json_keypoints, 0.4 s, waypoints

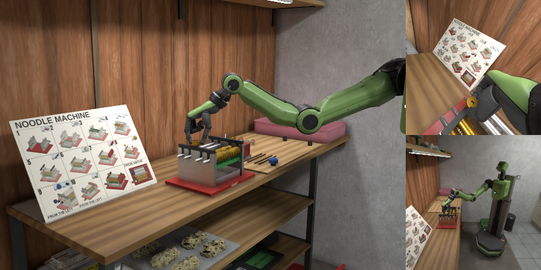R 753 -202 163, 8 19 -98, 92 -38 0, 12, tips 14 29 124, 15 67 125, 7 45 63, -10 43 56. Base. Camera 912 1072 469, -14 -97 -22, -99 14 0
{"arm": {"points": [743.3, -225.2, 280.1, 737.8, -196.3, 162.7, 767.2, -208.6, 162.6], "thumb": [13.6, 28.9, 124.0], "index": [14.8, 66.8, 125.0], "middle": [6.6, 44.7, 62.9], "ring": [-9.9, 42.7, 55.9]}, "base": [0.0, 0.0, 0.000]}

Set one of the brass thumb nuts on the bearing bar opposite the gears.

{"arm": {"points": [743.6, -226.2, 280.8, 735.5, -196.2, 163.4, 770.5, -210.8, 163.4], "thumb": [13.5, 25.6, 123.2], "index": [15.9, 72.7, 125.0], "middle": [6.5, 44.7, 62.8], "ring": [-9.9, 42.8, 55.8]}}
